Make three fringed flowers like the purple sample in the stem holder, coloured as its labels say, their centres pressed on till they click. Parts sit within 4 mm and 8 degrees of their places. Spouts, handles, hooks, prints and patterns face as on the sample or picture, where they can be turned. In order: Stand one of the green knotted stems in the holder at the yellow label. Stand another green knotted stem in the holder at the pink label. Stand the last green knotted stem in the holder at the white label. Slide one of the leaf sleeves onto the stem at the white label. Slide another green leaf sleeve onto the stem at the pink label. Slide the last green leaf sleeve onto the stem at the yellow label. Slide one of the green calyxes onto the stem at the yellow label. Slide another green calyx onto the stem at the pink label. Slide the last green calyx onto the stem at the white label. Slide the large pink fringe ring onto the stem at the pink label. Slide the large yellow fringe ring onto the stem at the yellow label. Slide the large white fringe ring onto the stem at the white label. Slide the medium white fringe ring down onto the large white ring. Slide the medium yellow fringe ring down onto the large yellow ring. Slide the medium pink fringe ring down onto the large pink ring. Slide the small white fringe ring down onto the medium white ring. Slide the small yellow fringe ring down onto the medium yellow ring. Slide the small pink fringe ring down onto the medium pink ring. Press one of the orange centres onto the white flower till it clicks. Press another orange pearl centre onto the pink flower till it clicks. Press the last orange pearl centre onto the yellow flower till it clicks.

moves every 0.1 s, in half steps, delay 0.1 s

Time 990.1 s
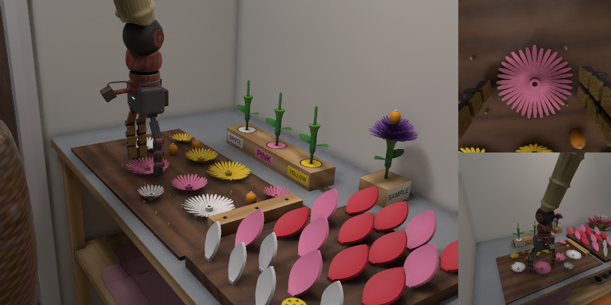C522 R461616521500600501451500587109e435454478

hold
hold
R500498498
hold
hold
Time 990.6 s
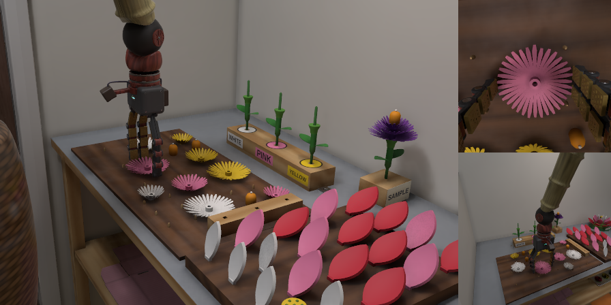C522 R461615521500600500451500587094e435454478

hold
hold
hold
hold
R500486498502500500496
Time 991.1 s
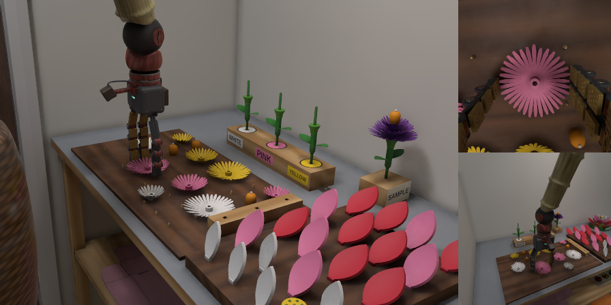C522 R461615521500600500451500587090e435454478

R504468498
R524444502
R546428505
R567422511
R581426512498502500500
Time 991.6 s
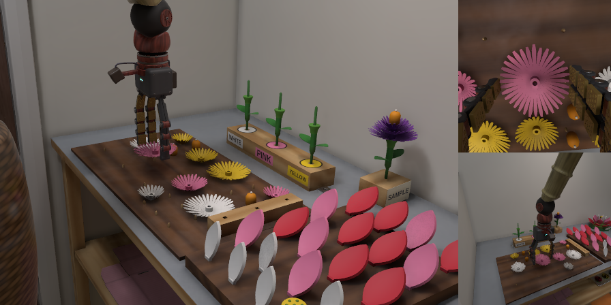C522 R467604522500600501451499587088e434448473

R591432517498504500500
R593436517
R593438515500502500500
R593440515500502500500
R595440517500504500500
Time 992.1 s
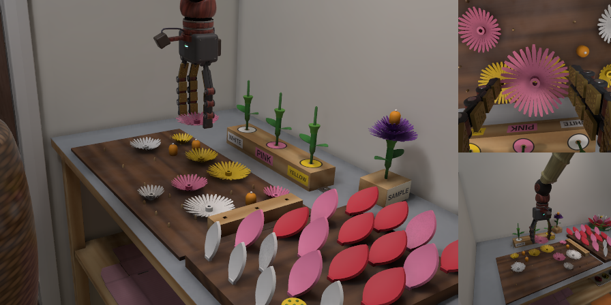C522 R490587527500600501452499588087e442444468

R595444517
R591444519500502498500
R581450518
R561458514
R535472508
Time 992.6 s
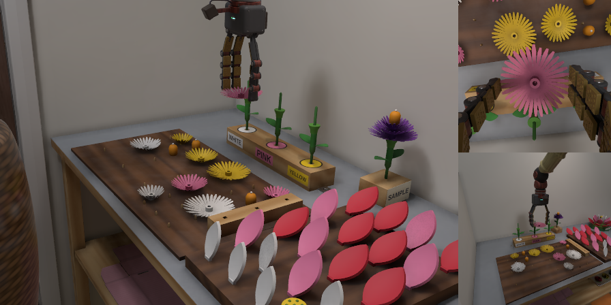C522 R514574532500600501454499589087e450447468

R514484503
hold
hold
hold
hold
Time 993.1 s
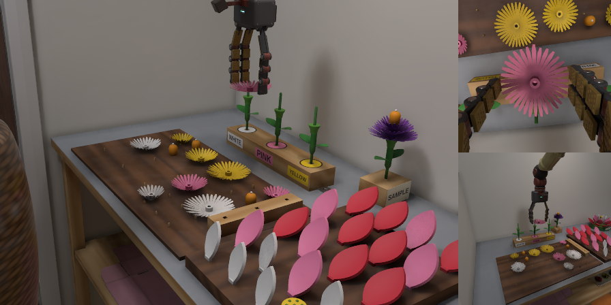C522 R517571533500600501454500589087e452448468

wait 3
R514498505
R531500515
R552502525
R562504528
R562502528
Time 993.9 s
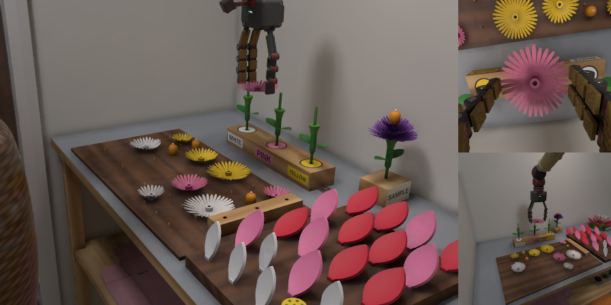C522 R523572536500600500454500589087e456453470

R550500523
R533498515
R519498508
R508504503
R502510500
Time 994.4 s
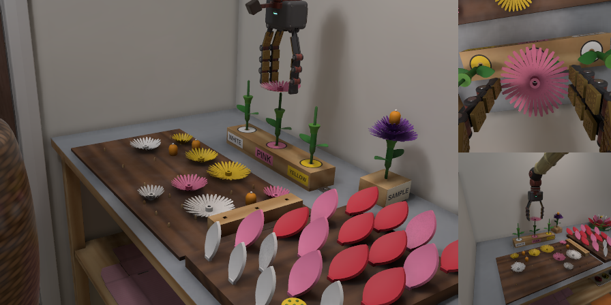C522 R534573541500600500454500589087e463464474

R498514498
R498516500
R496522498
R496530498
R496532498
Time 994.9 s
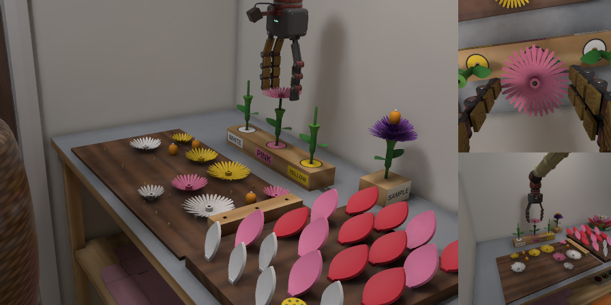C522 R535578542500600501454500589087e464466475

R496528498
R496518498
R496508498500500500522
hold
hold
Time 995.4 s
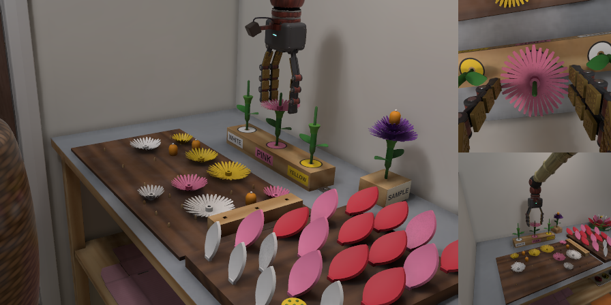C522 R535584542500600501454500589087e465470476

hold
hold
hold
hold
hold
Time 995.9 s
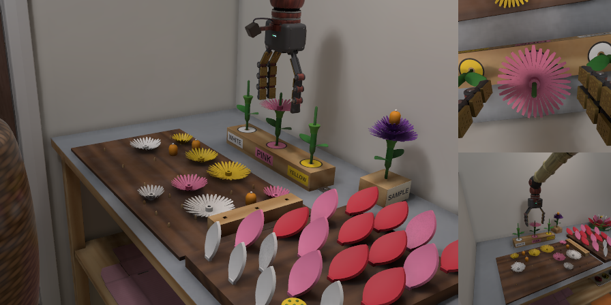C522 R534585542500600500454500589109e465470476

hold
hold
R485494492
R468494483
R447492471500494500500
R435494461500486500500
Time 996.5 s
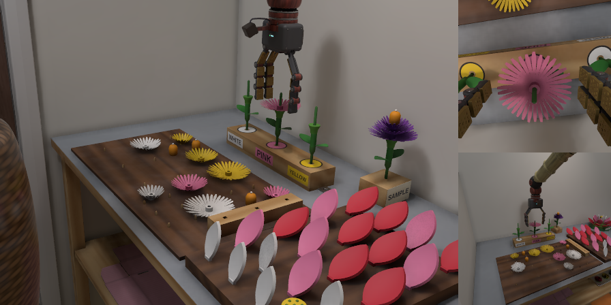C522 R532585540500600500454500589109e463467475

R437498462500474500500
R447504465500466500500
R457510470500462500500
R461514470500460502500
R465518468500460502500
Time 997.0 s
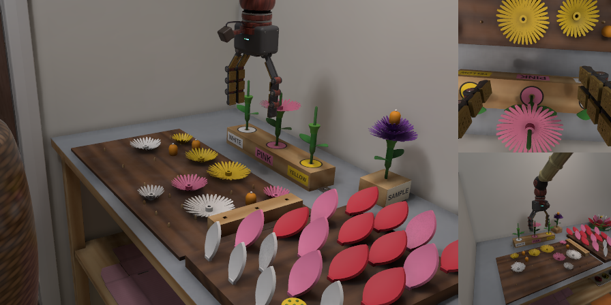C522 R518586531501600501435500576109e456455470

R469520467500460500500
R475526467500462500500
R477530470500462500500
R481534472498462500500
R484536474500460500500
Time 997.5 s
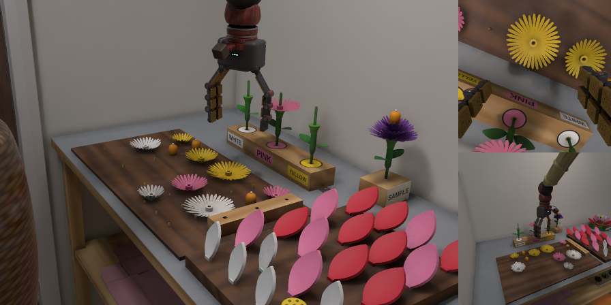C522 R510593524500600501412500548109e454453468

R485542472500460500500
R487544473500464500500
R486538477500474500500
R486532481500484500500
R491516489
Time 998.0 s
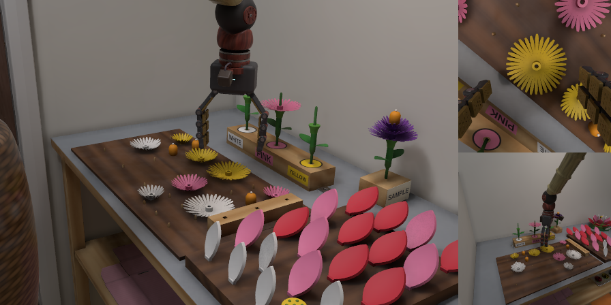C522 R507604517500600500402500517109e455457468

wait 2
R500496498500500500500
hold
R500498498
R498512498
R500528498
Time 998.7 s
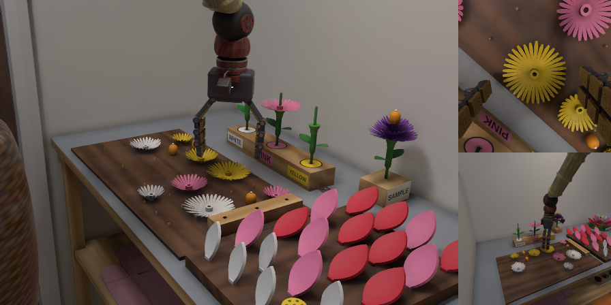C522 R506606516500600501401500514109e456458468

R498538498500498500500
R500536498
R498524498
R498512498
hold
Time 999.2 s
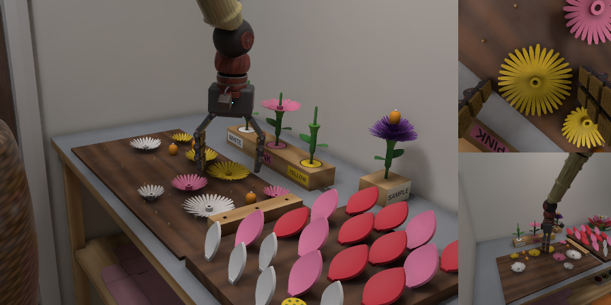C522 R506615516500600500401500513109e458464470

hold
R500496500500500500478
hold
hold
hold
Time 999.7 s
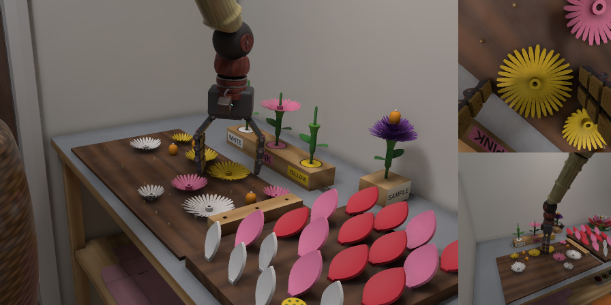C522 R506616516500600500401500513109e458464470

hold
hold
hold
hold
R498498498
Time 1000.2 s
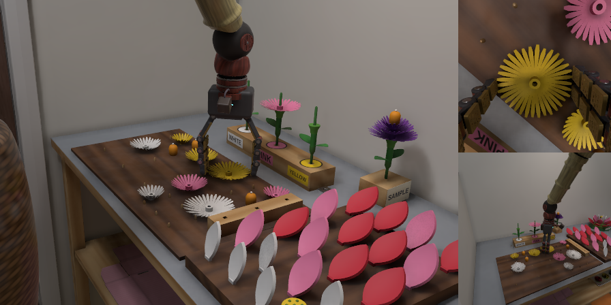C522 R506615516500600500401500513094e458464470

hold
hold
hold
R498500498500500500496e509500513
Re509500511
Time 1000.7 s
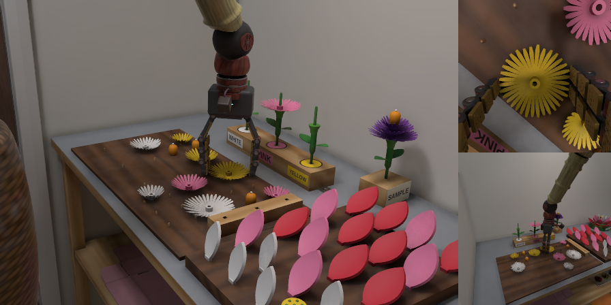C522 R506615516500600500401500513089e458464470

Re509500511
Re509500511
hold
Re509500511
Re509500511
Re509500511
hold
R498496498
R498484498
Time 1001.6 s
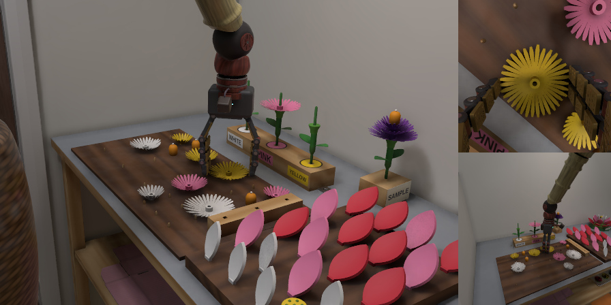C522 R506615516500600500401500513088e458464470

R500464496500502500500
R513434491500508498500
R528414485500518500500
R540408480500528500500
R549416475500536500500
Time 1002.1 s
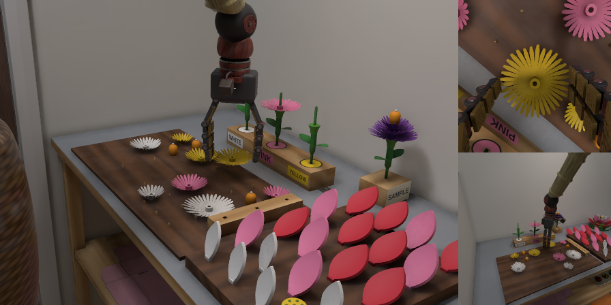C522 R509604515501600500402501519087e456456466

R553426475500540500500
R555430473500540502500
R555434473500538500500
R557434471500538500500
R559434470500538500500
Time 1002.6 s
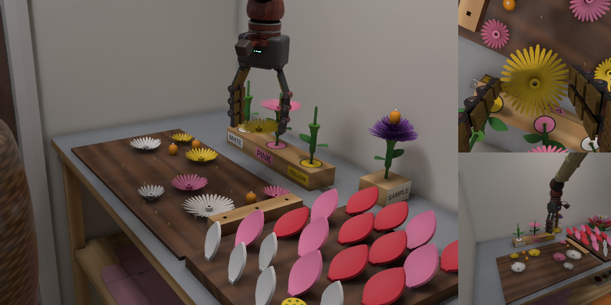C522 R522585508500600501414500551087e458448458

R561436470498536500500
R549452473498524500500
R534468481
R513486491500502500500
R502492498
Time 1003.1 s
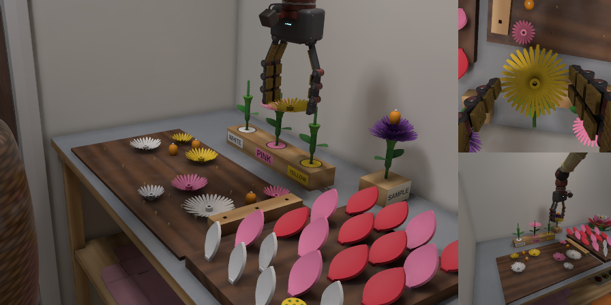C522 R536572501500600501429499571087e462446452

hold
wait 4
R496496500
hold
hold
R507498513
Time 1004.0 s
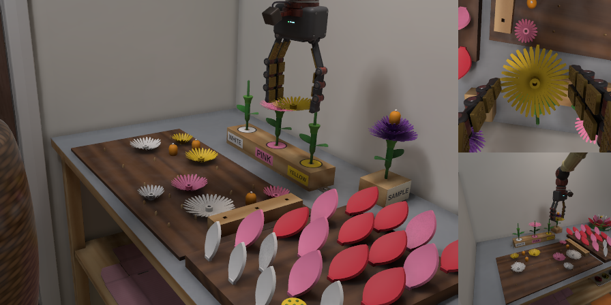C522 R537572501500600501429499571087e462446452

R522500526
R538502542
R547502551
R545500551
R538498542
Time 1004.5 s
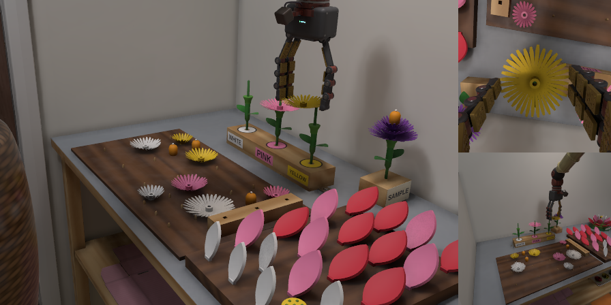C522 R544572509499600500429499571087e467454457

R524498526
R513498515
R503504506
R502508502
R498514500500502498500
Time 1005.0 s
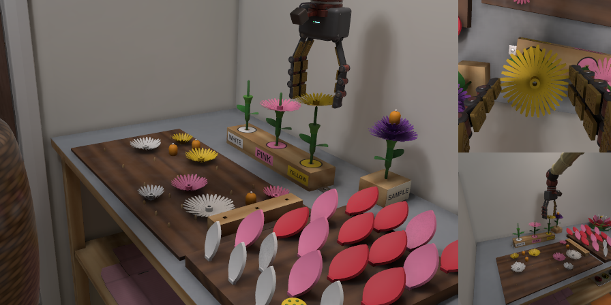C522 R551573516500600501429499571087e471461461

R498516500
R496522498
R496528498
R496530496
R496528498
